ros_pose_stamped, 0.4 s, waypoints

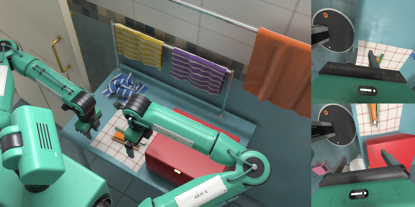R 376 -109 252, 0 0 -100, 100 2 0, 110. L 379 143 86, -1 0 -100, 100 2 -1, 33. Base. Camera -87 -480 1328, 48 31 -82, 53 -85 -1
right_pose: {position: {x: 0.3760, y: -0.1085, z: 0.2520}, orientation: {x: -0.700, y: -0.714, z: 0.000, w: 0.002}}
right_gripper: {position: 0.1100}
left_pose: {position: {x: 0.3789, y: 0.1425, z: 0.0855}, orientation: {x: -0.700, y: -0.715, z: 0.003, w: 0.006}}
left_gripper: {position: 0.0333}
base: {forward: 0.0000, left: 0.0000, turn_left: 0.000}

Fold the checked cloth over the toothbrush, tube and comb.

right_pose: {position: {x: 0.3827, y: -0.0620, z: 0.1951}, orientation: {x: -0.700, y: -0.714, z: 0.001, w: 0.003}}
right_gripper: {position: 0.0624}
left_pose: {position: {x: 0.3815, y: 0.1266, z: 0.0694}, orientation: {x: -0.700, y: -0.714, z: 0.001, w: 0.003}}
left_gripper: {position: 0.0303}
base: {forward: 0.0000, left: -0.0003, turn_left: 0.000}
